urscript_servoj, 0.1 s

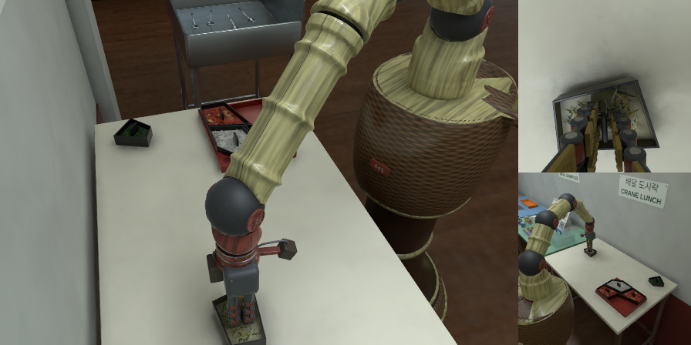R joints -10 48 22 61 0 48 35, 758 127 44, 0 0 -100, -43 -90 0, 13. Torso joints 301. Base. Camera 983 460 745, -47 -58 -67, -78 62 0
servoj([-0.1711, 0.8453, 0.3784, 1.0641, 0.0034, 0.8429, 0.6180])
rq_move(230)
set_torso([0.301])
set_base([0.000, 0.000, 0.0000])

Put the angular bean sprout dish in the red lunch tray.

rq_move(255)
